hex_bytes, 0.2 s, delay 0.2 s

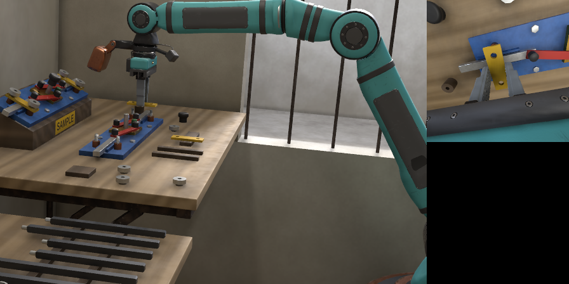R -169 380 1917, 0 100 0, -16 0 -99, 25. Camera 447, 2 24 97, 100 -7 0

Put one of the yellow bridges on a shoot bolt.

80280488B800800800FFF
